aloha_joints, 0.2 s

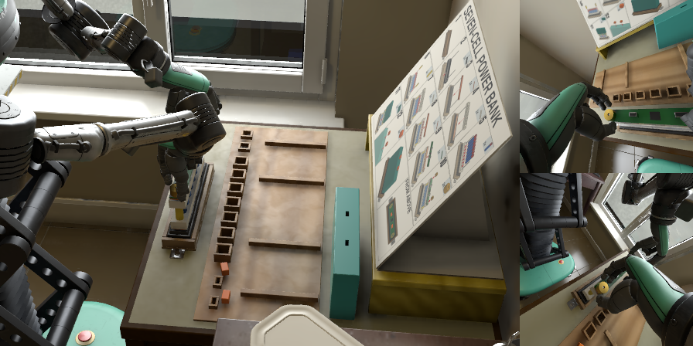R joints 91 41 -110 98 126 -55 -80, 387 -59 923, 0 2 -100, -47 88 2, 32, tips 15 24 124, 24 71 126, 6 71 125, -10 40 66, -22 39 59. L joints 17 26 -44 129 -7 -109 72, 385 115 923, 2 -1 -100, -88 -48 -1, 32, tips 15 -23 124, 24 -70 125, 7 -71 125, -10 -40 66, -22 -39 59. Torso joints 327. Base. Camera 626 -1024 1714, -8 79 -61, 99 11 0
[0.302, 0.460, -0.776, 2.248, -0.130, -1.900, 1.258, 0.33, 0.015, -0.023, 0.124, 0.024, -0.070, 0.125, 0.007, -0.071, 0.125, -0.010, -0.040, 0.066, -0.022, -0.039, 0.059, 1.596, 0.717, -1.920, 1.712, 2.200, -0.969, -1.393, 0.33, 0.015, 0.024, 0.124, 0.024, 0.071, 0.126, 0.006, 0.071, 0.125, -0.010, 0.040, 0.066, -0.022, 0.039, 0.059, 0.327, 0.000, 0.000, 0.000]

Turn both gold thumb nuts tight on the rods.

[0.286, 0.329, -0.750, 2.179, -0.268, -2.007, 1.295, 0.33, 0.015, -0.023, 0.124, 0.024, -0.071, 0.125, 0.007, -0.071, 0.125, -0.010, -0.040, 0.066, -0.022, -0.039, 0.059, 1.573, 0.653, -1.890, 1.627, 2.225, -1.107, -1.555, 0.33, 0.015, 0.024, 0.124, 0.024, 0.071, 0.126, 0.006, 0.071, 0.125, -0.010, 0.041, 0.065, -0.021, 0.039, 0.058, 0.327, 0.000, 0.000, 0.000]
